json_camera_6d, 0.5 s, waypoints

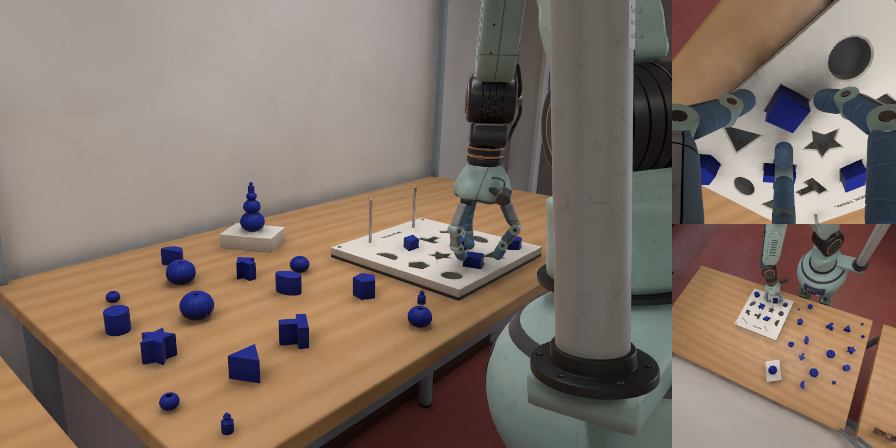R 244 42 958, -1 96 29, -91 -13 39, 55, tips 0 -35 147, 31 18 146, -32 18 146. Base. Camera 365, 0 -96 -29
{"arm": {"position": [0.244, 0.042, 0.958], "rotation": [-0.411, 0.259, -0.874, -0.911, -0.132, 0.390], "gripper": 0.055, "thumb": [0.000, -0.035, 0.147], "index": [0.031, 0.018, 0.146], "middle": [-0.032, 0.018, 0.146]}, "base": [0.000, 0.000, 0.000]}

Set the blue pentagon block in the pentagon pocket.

{"arm": {"position": [0.169, 0.010, 0.915], "rotation": [-0.411, 0.258, -0.874, -0.911, -0.131, 0.390], "gripper": 0.056, "thumb": [0.000, -0.035, 0.147], "index": [0.031, 0.018, 0.146], "middle": [-0.032, 0.018, 0.146]}, "base": [-0.001, 0.000, 0.000]}
